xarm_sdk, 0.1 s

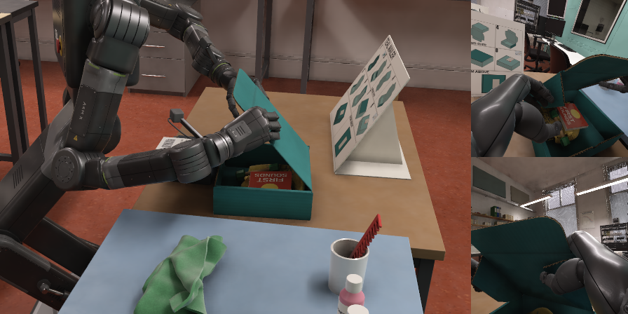R 293 -378 966, 71 61 -35, 62 -30 72, 4, tips 15 34 124, 19 53 125, 5 53 124, -12 52 122, -27 52 109. L 324 -198 924, -27 -79 -56, -87 45 -22, 36, tips 15 -22 124, 21 -72 125, 4 -73 125, -13 -73 121, -27 -75 109. Base. Camera -210 -1507 1468, 33 84 -43, 94 -35 3
right.set_servo_cartesian([293.1, -378.4, 965.7, 116.1, -36.5, 114.6])
right.set_gripper_position(35)
right.move_thumb(14.7, 33.9, 123.9)
right.move_index(19.5, 52.8, 124.7)
right.move_middle(4.8, 52.9, 124.1)
right.move_ring(-12.1, 51.8, 121.7)
right.move_little(-27.2, 52.2, 108.7)
left.set_servo_cartesian([323.8, -197.8, 923.8, -158.9, -53.3, -134.5])
left.set_gripper_position(316)
left.move_thumb(15.3, -21.5, 124.3)
left.move_index(20.7, -71.9, 125.3)
left.move_middle(4.3, -72.7, 125.3)
left.move_ring(-12.6, -72.9, 121.4)
left.move_little(-27.3, -75.2, 109.1)
base.move(0.0, 0.0, 0.0)

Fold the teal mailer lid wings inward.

right.set_servo_cartesian([290.8, -376.6, 957.5, 113.8, -34.2, 115.9])
right.set_gripper_position(0)
right.move_thumb(13.1, 56.4, 115.1)
right.move_index(19.6, 35.7, 116.8)
right.move_middle(4.4, 48.8, 122.3)
right.move_ring(-12.2, 49.2, 120.4)
right.move_little(-27.4, 51.7, 109.0)
left.set_servo_cartesian([321.7, -196.6, 915.4, -159.9, -53.5, -133.7])
left.set_gripper_position(322)
left.move_thumb(15.0, -20.7, 124.3)
left.move_index(20.7, -72.4, 125.4)
left.move_middle(3.5, -72.6, 125.2)
left.move_ring(-12.0, -72.8, 121.3)
left.move_little(-27.3, -75.3, 109.1)
base.move(0.2, 0.1, 0.0)
